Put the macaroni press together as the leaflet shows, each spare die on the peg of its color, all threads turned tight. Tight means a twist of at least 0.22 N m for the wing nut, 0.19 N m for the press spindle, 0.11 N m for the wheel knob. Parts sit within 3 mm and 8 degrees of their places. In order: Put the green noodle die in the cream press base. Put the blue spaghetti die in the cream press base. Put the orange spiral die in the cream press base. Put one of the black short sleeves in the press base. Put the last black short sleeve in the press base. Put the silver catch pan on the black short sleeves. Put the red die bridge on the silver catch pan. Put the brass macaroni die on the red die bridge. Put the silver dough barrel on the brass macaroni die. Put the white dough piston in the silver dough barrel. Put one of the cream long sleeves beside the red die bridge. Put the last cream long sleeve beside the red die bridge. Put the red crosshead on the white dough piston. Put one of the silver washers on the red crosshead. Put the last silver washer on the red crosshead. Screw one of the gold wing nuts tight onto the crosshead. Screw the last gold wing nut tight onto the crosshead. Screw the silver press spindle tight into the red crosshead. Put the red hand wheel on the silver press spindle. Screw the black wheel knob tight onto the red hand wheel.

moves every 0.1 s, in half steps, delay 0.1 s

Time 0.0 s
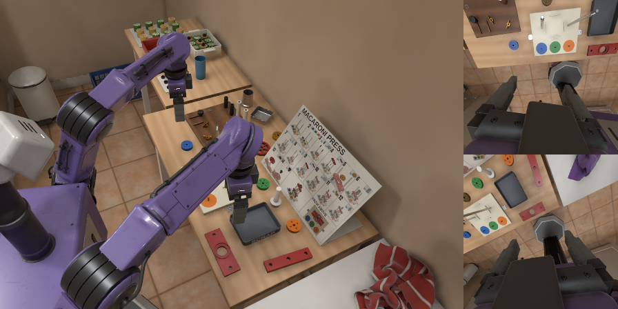C548 R511671368500600500518500402094e458630304 L467677461500600500518500402094e431622385

hold
R500496500 L500496500
R500486500e500486500 L500486500e500486500
R500472500e500470500 L500470500e500470500
R500454500e500452500 L500454500e500454500
R499438498e500444500 L499438498e498444501
R499428498e501444502 L499428498e496440502
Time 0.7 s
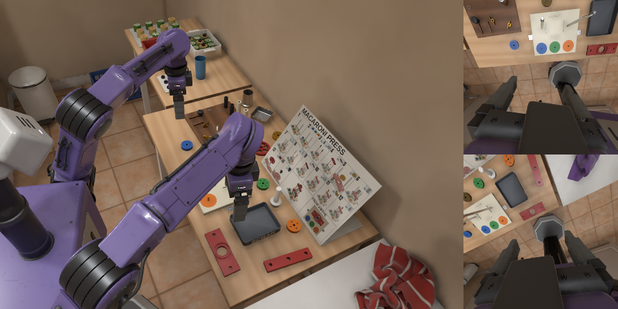C548 R511668368500600500518500402094e458627304 L467674461500600500518500402094e430619385

R500430500e501444502 L499430498e496440502
R500434500e501444502 L500434500e498440501
R500440500e501442502 L500440500e500442500
R500442500e500442500 L500442500e500442500
R500442500e500442500 L500442500e500442500
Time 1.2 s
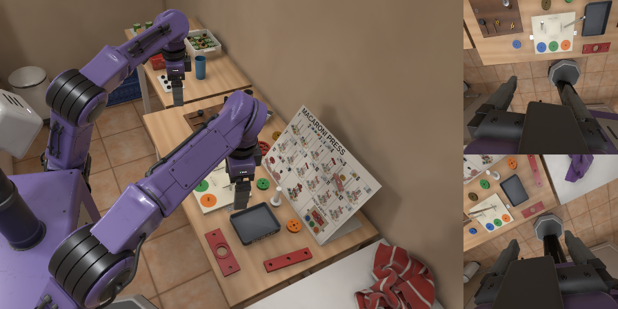C548 R511656368500600500518500402094e458616305 L467662461500600500518500402094e430607385

R500444500e500442500 L500444500e500442500
R500442500e500442500 L500442500e500442500
R500444500e500440500 L500444500e500442500
R500442500e500440500 L500442500e500442500
R500444500e499440498 L500444500e502442499
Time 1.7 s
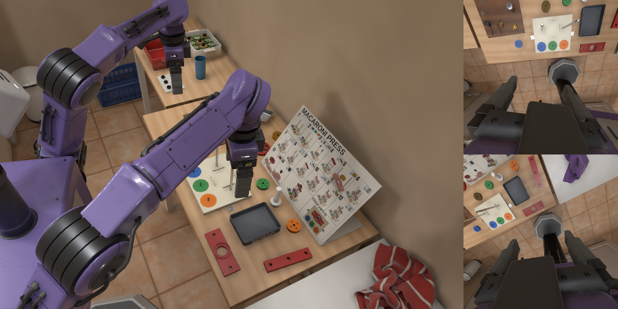C548 R511644368500600500518500402094e458605305 L467650461500600500518500402094e430596385

R499452498e498438496 L500452500e504442498
R499464498e498448496 L499464498e504454498
hold
R500492500
L500498500
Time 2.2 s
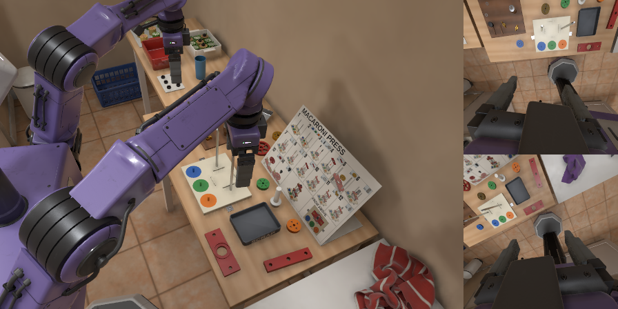C548 R511635368500600500518500402094e458594304 L467641461500600500518500402094e430586385

hold
hold
hold
hold
Le488494506
Le473486514
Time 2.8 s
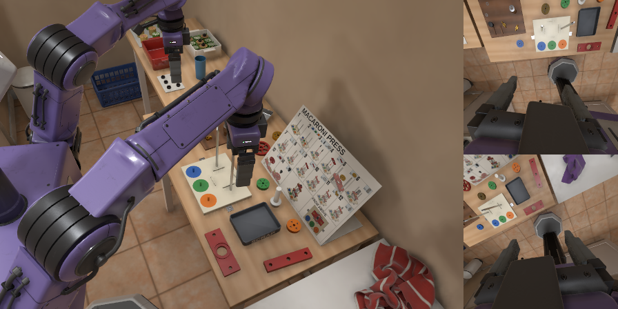C548 R511635368500600500518500402094e458594304 L467641461500600500518500402094e430586385

Le464482518
hold
hold
hold
hold
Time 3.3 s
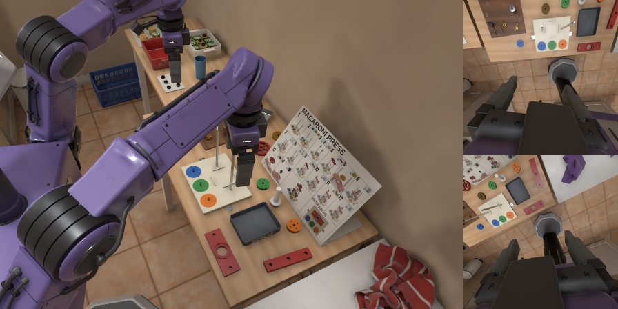C548 R511635368500600500518500402094e458594304 L466641461500600500518500402094e426583387

hold
hold
Re517504489
Re527508482
Re533510476
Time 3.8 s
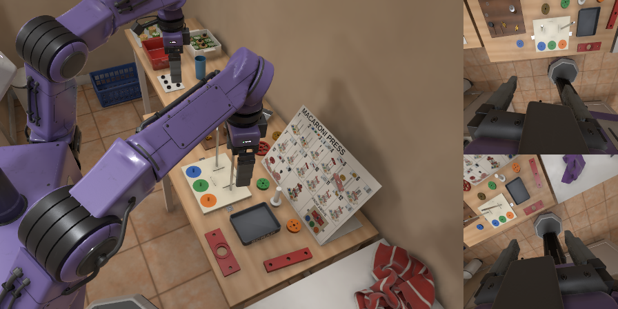C548 R511635368500600500518500402094e458594304 L467641461500600500518500402094e426583387

hold
hold
hold
R498498501
hold
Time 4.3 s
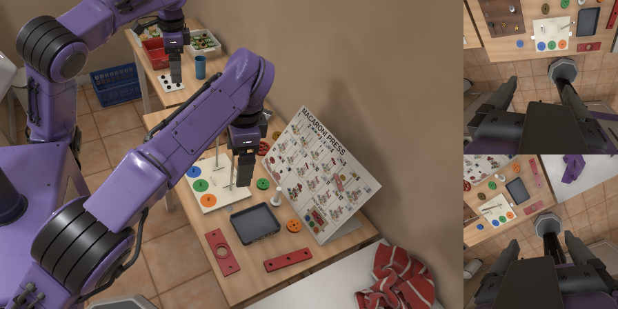C548 R511635368500600500518500402094e462595301 L467641461500600500518500402094e426583387

hold
hold
hold
B499500505
B499500513
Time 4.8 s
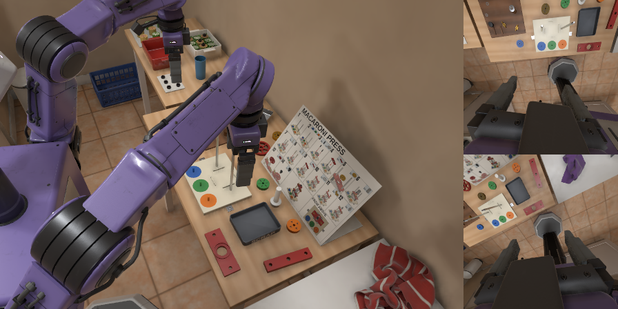C548 R511635368500600500518500402094e462595301 L467641461500600500518500402094e426583387

B497500524
B496500534
R497500504 L497500504 B495500543
L495500503 B495500552
B494500560
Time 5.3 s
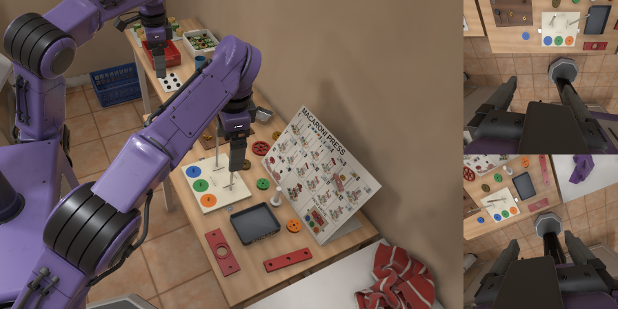C548 R506635377500600500527500404094e463595307 L454641466500600500527500404094e420583389

R499500503 B492500568
B491499574
L496498500 B491499580
B491499584
B490499587
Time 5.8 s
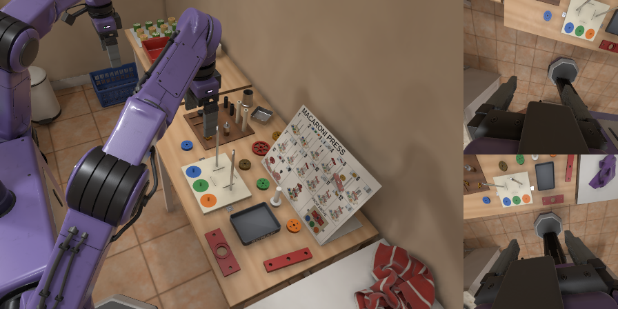C548 R489635401500600500548500413094e464595323 L417641475500600500548500413094e402583393

B490499588
B490499590
B490499589
L499500498 B490499588
B490499585
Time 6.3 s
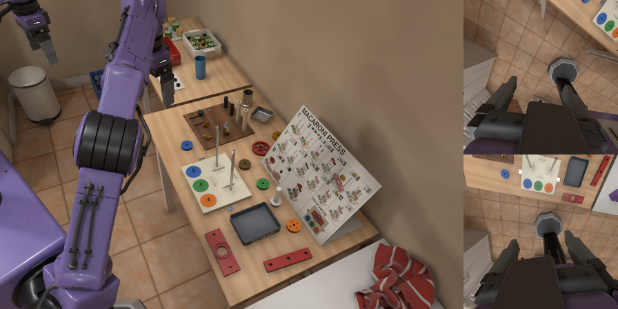C548 R456635427500600500575500433094e459595342 L364641473500600500575500433094e379583390

B491499582
B491499577
B492499570
B493499563
B494499556
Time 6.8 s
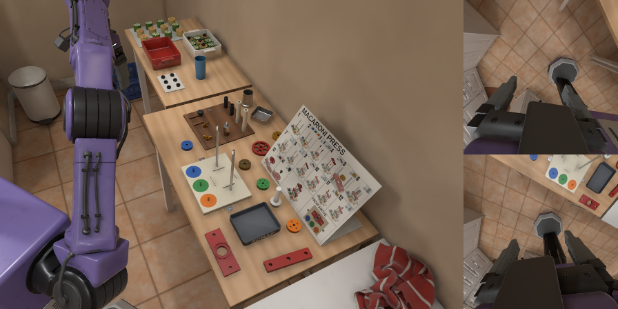C548 R424635438500600500590500456094e449595358 L323641458500600500590500456094e359583382

L504498500 B495499548
B496499538
R504500498 B497500528
L505500502 B498500519
hold
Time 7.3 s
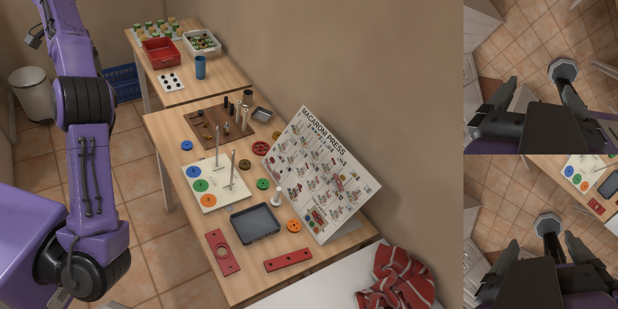C548 R408635440500600500595500468094e442595365 L305641447500600500595500468094e350583375

R504500500 B506500500
B517500494
B531499490
B543499486
B554499483
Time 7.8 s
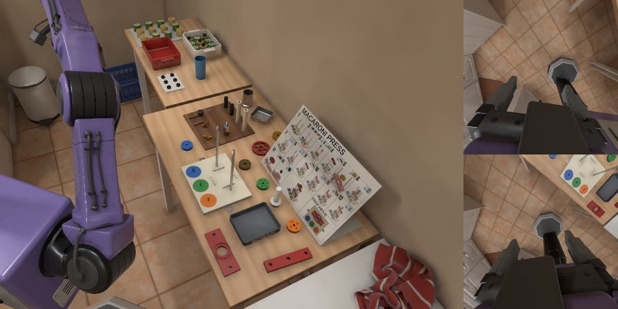C548 R411634445500600501594500467094e445595370 L309641453500600501594500467094e352583381

B563499482
B568499479
R502500499 L503500501 B570499477
B568498477
B565499477
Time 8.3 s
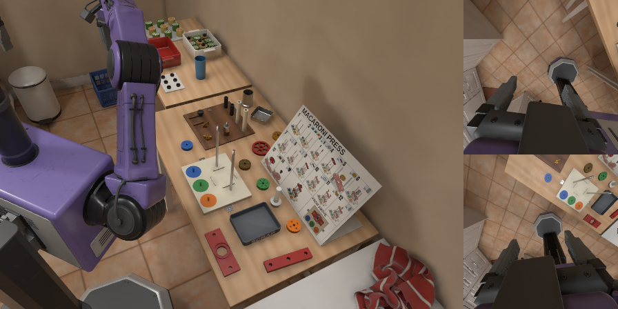C548 R429635472500600500592500461094e458595394 L327641486500600500592500461094e366583411

L502498499 B558499480
R498498496 B548499485
B536499487
B523500493
hold
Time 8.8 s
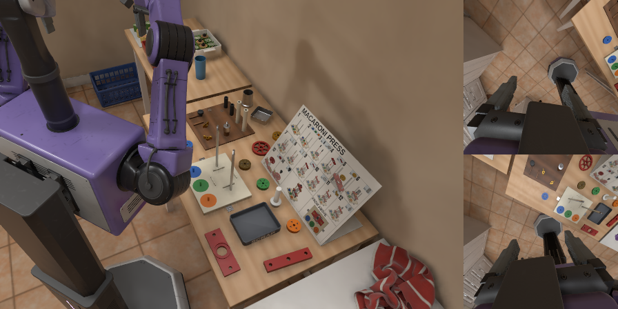C548 R449636496500600500589500455094e472595415 L349642517500600499589500455094e381583438

hold
hold
L496498493
hold
hold
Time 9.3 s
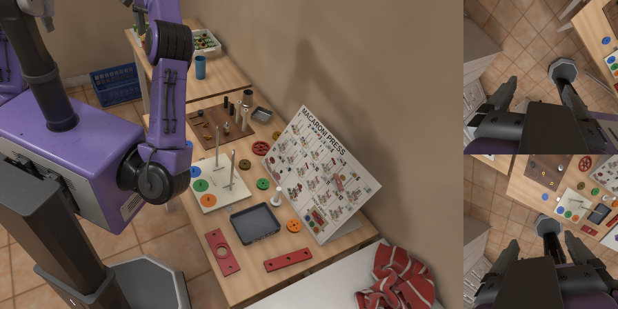C548 R448635495500600500589500455094e473595417 L348641516500600500589500455094e382583440

hold
hold
hold
R522520486500500500478
R550542479500502500500
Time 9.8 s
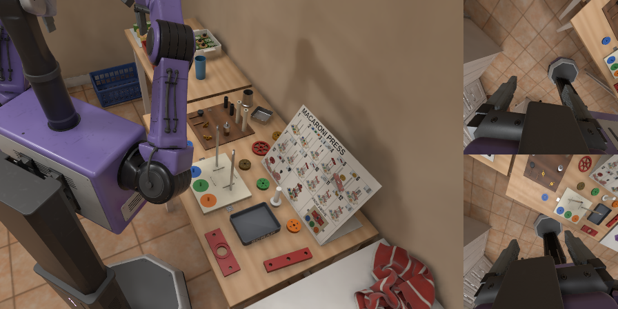C548 R449635495500600500589500455094e473595417 L349641516500600500589500455094e382583440

R581568465500504500500
R599582456
R609590449500504500500
R610594448500504500500e586490449
R610596448500504500500
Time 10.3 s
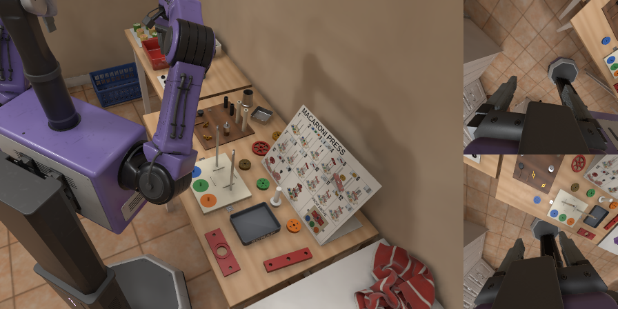C548 R465648489500600500588500453072e484591408 L349641517500600500589500455094e382583440

R609598450500504500500
R609600450500504500500
R608602451500504500500
R607602450500504500500e571522468
R605604451499504498500e569526471
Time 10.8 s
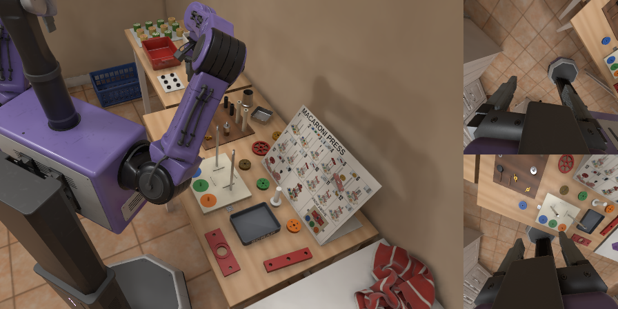C548 R486668479500600500587500451072e499591400 L349641517500600500589500455094e382583440

R601608452499504498500
R600610453499504498500
R598612454500504500500
R596614455500504500500e558540486
R594614456500504500500e558546490
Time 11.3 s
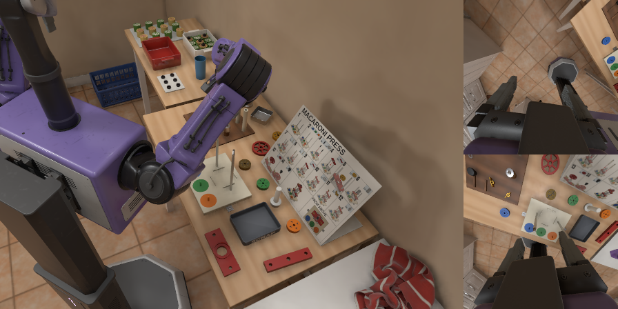C548 R506689470500600500586500448072e512597395 L349641517500600500589500455094e382583440

R594616456500504500500e555550494
R593618457500504500500e553552498
R593618457e551556499
R593618457499504498500e549560499
R593618457501504497500
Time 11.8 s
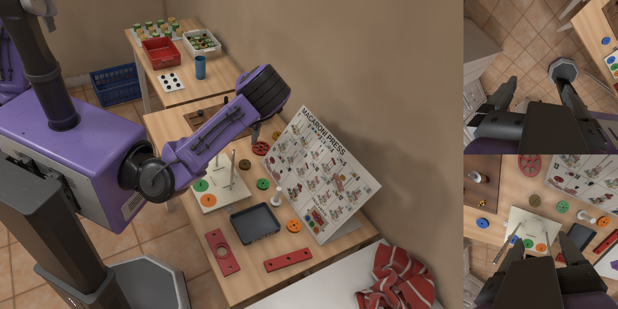C548 R524711462499600500584501446072e522606394 L349641517500600500589500455094e382583440

R591620458501504497500
R587622460502504499500
R577628465
R562632472e532584522
R540624482500502500500e524582528
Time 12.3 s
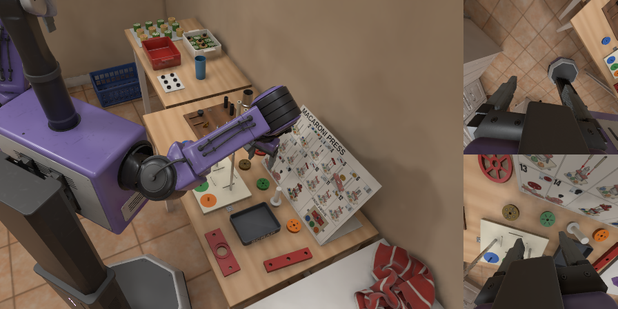C548 R540735455500600500583500444072e531619395 L349641517500600500589500455094e382583440

R524606490e515570528
R509570495e506546524
R502538499e501524515
Re500508504
hold
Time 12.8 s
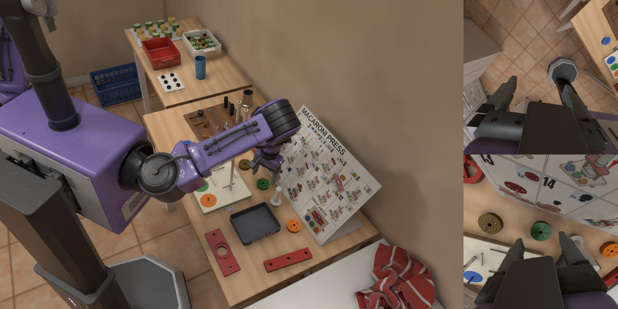C548 R544751453499600500583500444072e534632400 L349641517500600500589500455094e382583440

hold
hold
hold
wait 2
R500520500
R503542501499500498500
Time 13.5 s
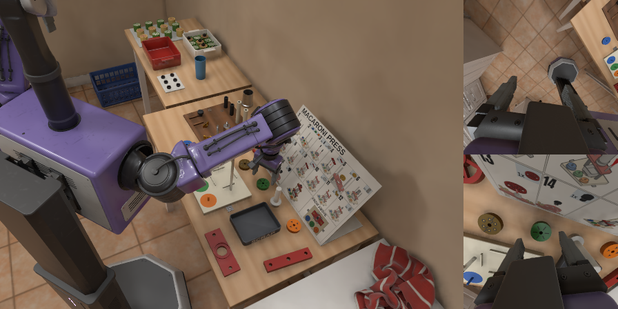C548 R544752453500600500583500444072e534632400 L349641517500600500589500455094e382583440

R502554499
R502550499
R500540500
R500532500
R500522500
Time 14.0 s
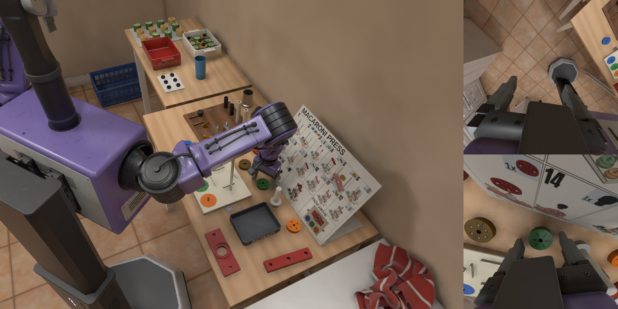C548 R545760453500600499583499444072e533637404 L349641517500600500589500455094e382583440

hold
hold
hold
hold
R498500501500500500460
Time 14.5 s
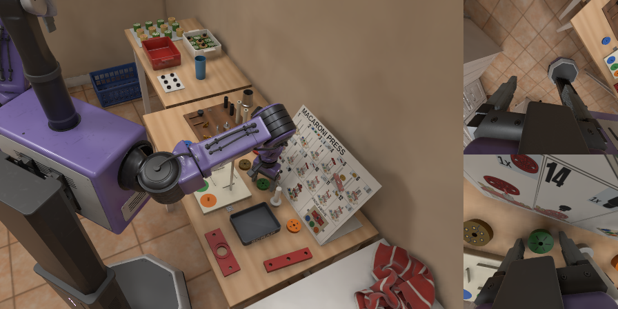C548 R545762453500600500583499444072e533640405 L349641517500600500589500455094e382583440

R498500501500500500460
R500500500500500500460
R500500500500500500490
R500500500500500500490
R500500500500500500490
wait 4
R500468500e503478485
R500432500e505454470
R500392500
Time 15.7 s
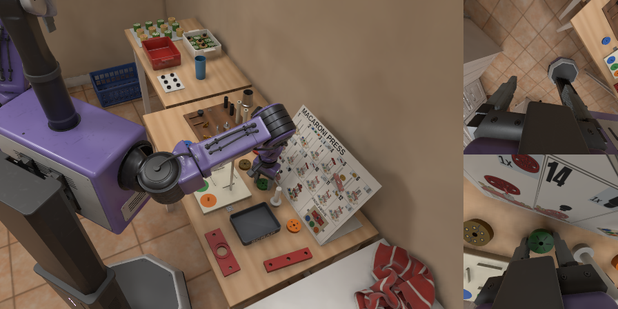C548 R544762453500600500583500444049e533639405 L349641517500600500589500455094e382583440

R500366500
R499352498
R499346498e491414435
R497346499e488420432
R495346498e483426432
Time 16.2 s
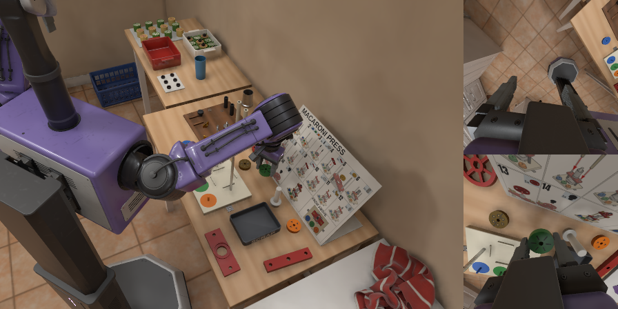C548 R545738453501600500583500444049e533623395 L349641517500600500589500455094e382583440

R482350491e476426431
R466354482e471426430
R441368468
R417384457
R397404447
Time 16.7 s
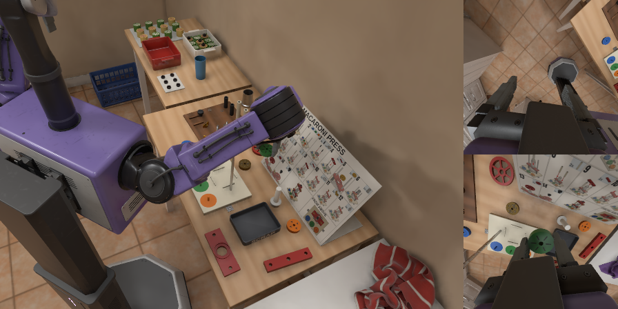C548 R542712452501600500583500444049e529609381 L349641517500600500589500455094e382583440

R381420444e449440432
R369438450e448446446
R361456461e448452468
R354476483e448456504
R351496503e449460537
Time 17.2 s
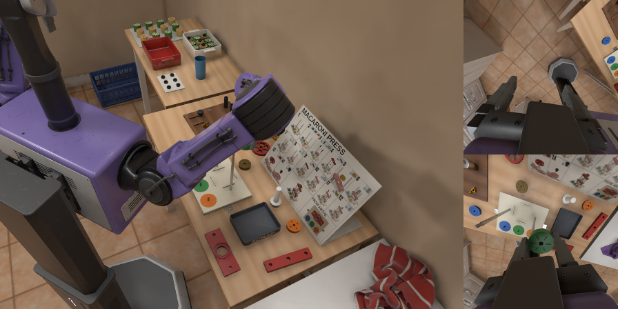C548 R519694442501600500583499444049e519597369 L349641516500600500589500455094e382583440

R351520520e451468570
R358544530e451476597
R379574531e454490616
R401602526e459506629
R434628516e466524635
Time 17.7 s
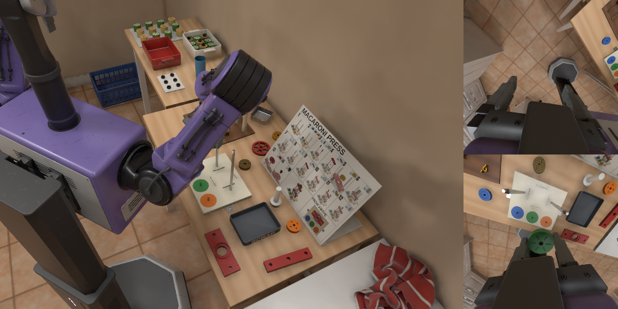C548 R494696444502600499583498444049e509590382 L349641517500600500589500455094e383583440

R462644508e468540635
R482652505e468554634
R492654502e463566634
R496654500
R497650499
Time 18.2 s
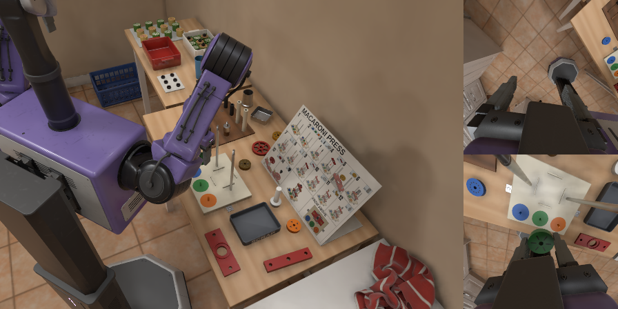C548 R484721447501600499583499444049e502598407 L349641517500600500589500455094e382583440

R497636499
R497614499
R497576499
hold
R499516498
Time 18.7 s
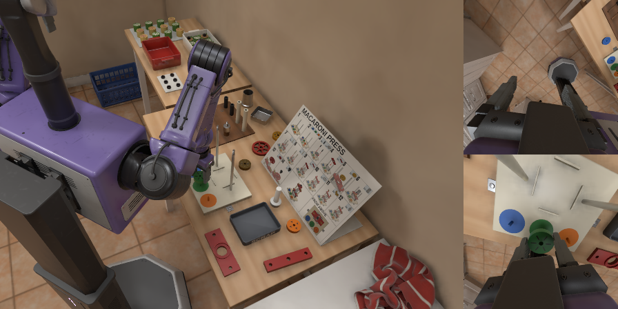C548 R483749447500600499583499444049e492612428 L349641517500600500589500455094e382583440

hold
hold
R500500500
hold
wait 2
R502502499
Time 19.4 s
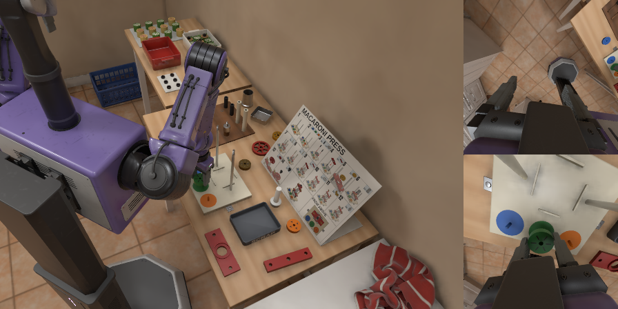C548 R483751447500600500583499444049e491614429 L349641517500600500589500455094e382583440

R502506499
R504510498
R501512497
R501514497
R499514498
R500514500
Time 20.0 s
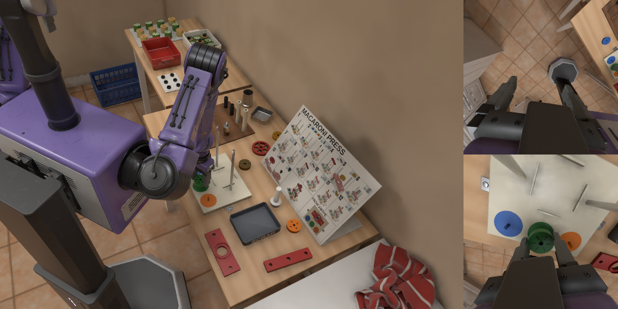C548 R484752447500600500583499444049e490615430 L349641517500600500589500455094e382583440

R500512500
R500514500
R500514500
R500514500
R500512500
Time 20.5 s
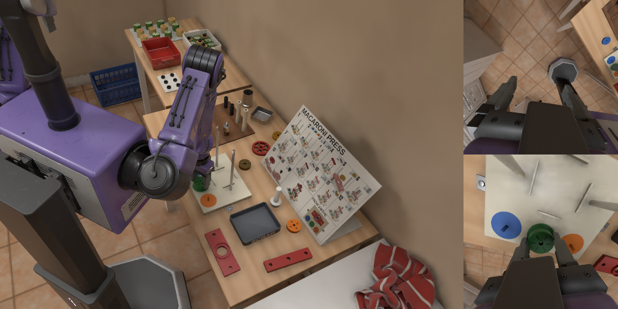C548 R484755447500600500583500444049e489618432 L349641517500600500589500455094e382583440

R500512500
R500514500
R500512500
hold
hold
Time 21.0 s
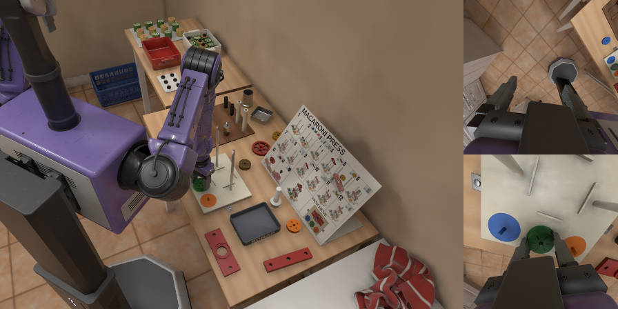C548 R484758447500600500583499444049e488620434 L349641517500600500589500455094e382583440

hold
R500500500498500501513
hold
hold
R500500500500500500500
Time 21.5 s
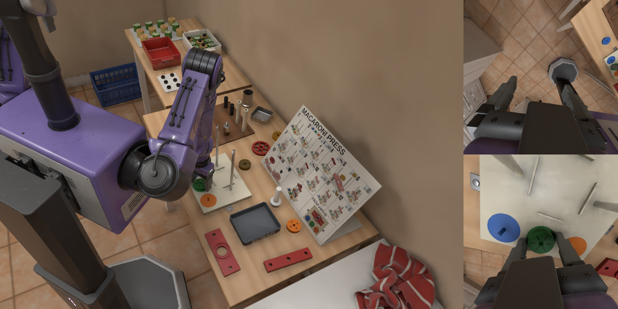C548 R484758447500600499583499444062e489620434 L349641517500600500589500455094e382583440

hold
hold
hold
hold
R500470500 L523520502500500500478
R500436500e533448458 L547542503500502500500
